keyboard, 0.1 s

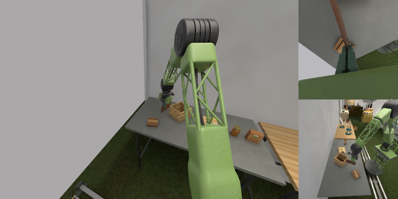R 133 604 789, -3 100 3, 70 4 -72, 3. Base. Camera 775, 0 54 84, 100 0 0

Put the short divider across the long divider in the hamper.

> d18 w6 i1 q7 x3
